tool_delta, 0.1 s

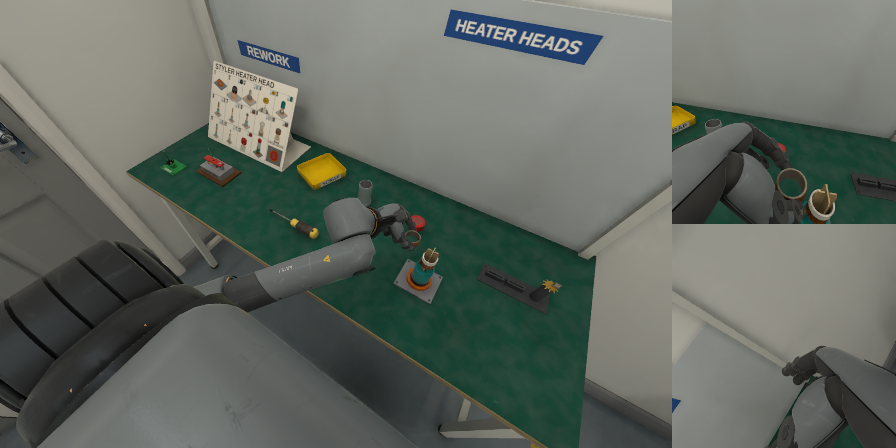R 508 278 106, -27 20 94, 92 34 19, 96, tips 17 -13 122, 29 106 123, 6 107 125, -18 107 121. L 173 528 372, 64 75 -19, -18 -9 -98, 19, tips 18 -22 124, 25 -68 125, 6 -45 63, -14 -43 56. Base. Head 35 52. Camera 716, 0 79 61, 100 0 0

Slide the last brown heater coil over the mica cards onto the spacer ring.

R500500500t500500500 L500500500500500500485t502488498i499511497m500500501r500500500 B500500500
